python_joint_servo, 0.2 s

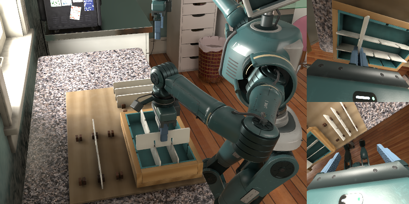R joints 133 32 -102 97 -53 97 -116, 399 -121 278, 0 0 -100, 0 -100 0, 110. L joints 114 79 -101 125 -79 97 -115, 344 329 116, 0 0 -100, 32 -95 0, 3. Torso joints 389. Base. Camera 286 1167 773, 9 -84 -54, -99 -11 0
right.servo_j([2.320, 0.565, -1.783, 1.699, -0.925, 1.697, -2.032])
right.gripper.move(0.110)
left.servo_j([1.981, 1.374, -1.764, 2.178, -1.386, 1.699, -2.006])
left.gripper.move(0.003)
torso.move(0.389)
base.move(0.000, 0.000, 0.000)

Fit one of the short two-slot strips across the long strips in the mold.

left.servo_j([1.970, 1.377, -1.769, 2.182, -1.398, 1.688, -2.007])
left.gripper.move(0.000)
